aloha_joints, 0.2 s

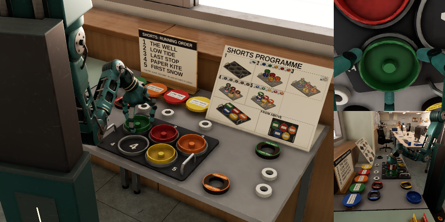R joints 0 6 112 -33 -93 -131, 437 -62 39, 0 0 -100, -53 85 0, 94, tips 0 -56 153, 48 28 152, -47 27 153. Torso joints 658. Base. Camera -874 -559 954, 81 24 -53, 26 -96 -2
[0.003, 0.108, 1.955, -0.579, -1.629, -2.294, 0.64, 0.000, -0.056, 0.153, 0.048, 0.028, 0.152, -0.047, 0.027, 0.153, 0.658, 0.000, 0.000, 0.000]

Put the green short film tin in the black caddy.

[0.003, 0.105, 1.953, -0.579, -1.624, -2.290, 0.65, 0.000, -0.057, 0.153, 0.050, 0.029, 0.152, -0.048, 0.028, 0.153, 0.658, 0.000, 0.000, 0.000]
